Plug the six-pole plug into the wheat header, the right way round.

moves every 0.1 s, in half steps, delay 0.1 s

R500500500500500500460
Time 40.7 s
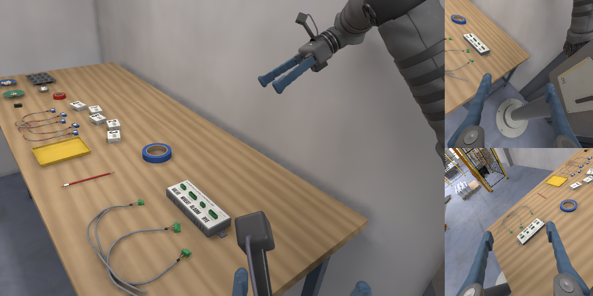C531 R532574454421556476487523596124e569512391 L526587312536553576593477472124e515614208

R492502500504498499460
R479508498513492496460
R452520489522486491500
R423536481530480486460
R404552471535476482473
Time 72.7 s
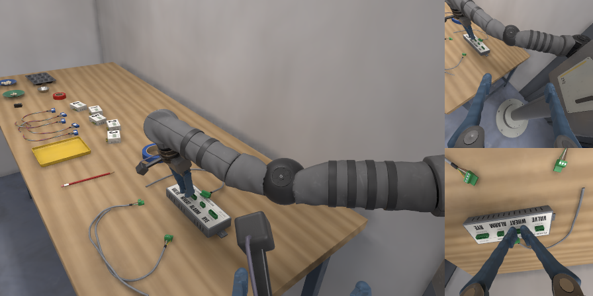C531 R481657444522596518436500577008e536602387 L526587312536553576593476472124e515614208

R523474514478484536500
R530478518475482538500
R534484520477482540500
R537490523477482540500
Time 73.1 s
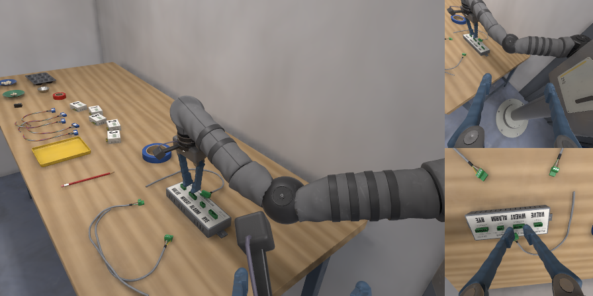C531 R484653446501600508430495571021e537610381 L526587312536553576593476472124e515614208

R539494522478482541500
R537498523478482541500
R539500522481482542500
R537502523481484542500
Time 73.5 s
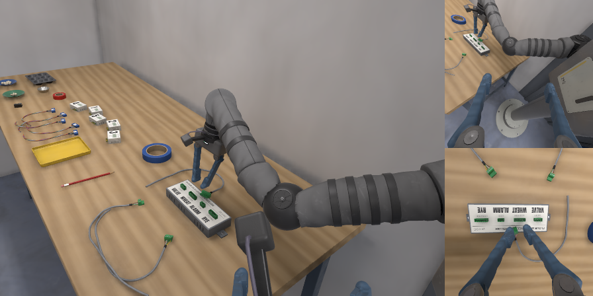C531 R490652449478597494425487565021e538613380 L526587312536553576593476472124e515614208

R537506523482484543500
R537508523482484543500
R537510523484484545500
R536512522484484545500
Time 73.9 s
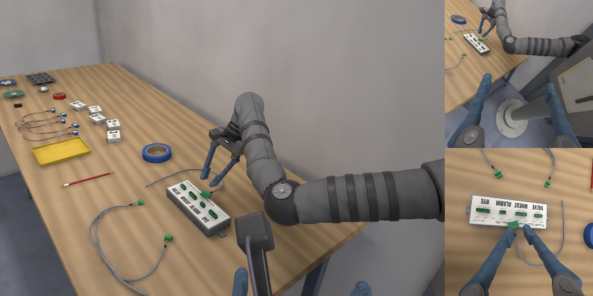C531 R496653453456588482424474560021e539613383 L526587312536553576593476472124e515614208

R534518520484484545500
R532522520485486543500
R525524515487486545500e516494556
R517524509487488545500e517498555
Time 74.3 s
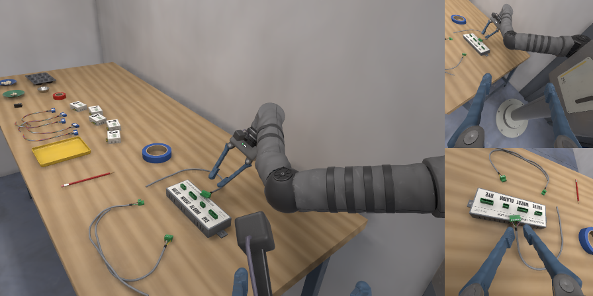C531 R502656456438573471427461556021e540611391 L526587312536553576593477472124e515614208

R510518505490490536500
R504512502493494525500
R501506501496496514500
R500504500498498507500
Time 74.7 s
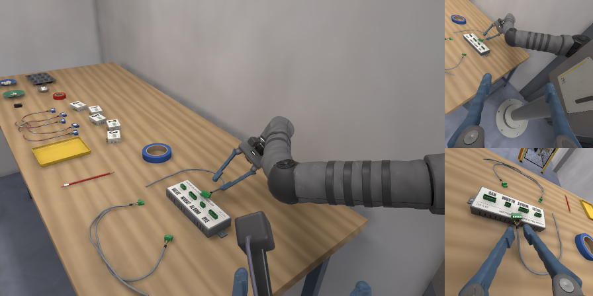C531 R503659457427558464433450555021e542610398 L526587312536553576593476472124e515614208

hold
R500502500
hold
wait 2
R493510495497502500500
